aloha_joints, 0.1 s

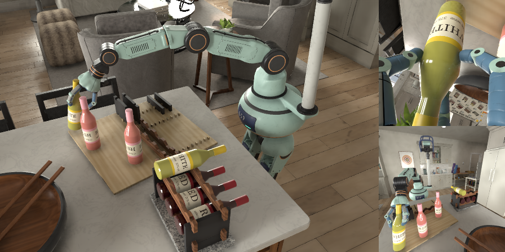R joints 12 59 38 3 39 -101, 837 -165 168, 63 -11 -77, 6 99 -9, 54, tips 0 -38 146, 30 19 145, -26 20 145. Torso joints 320. Base. Camera 928 1139 954, -34 -73 -60, -90 43 -2
[0.201, 1.030, 0.662, 0.046, 0.682, -1.761, 0.38, 0.000, -0.038, 0.146, 0.030, 0.019, 0.145, -0.026, 0.020, 0.145, 0.320, 0.000, 0.000, 0.000]

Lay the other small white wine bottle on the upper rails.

[0.201, 1.017, 0.667, 0.043, 0.687, -1.760, 0.28, 0.000, -0.005, 0.132, -0.003, -0.003, 0.126, 0.005, -0.009, 0.122, 0.320, 0.000, 0.000, 0.000]
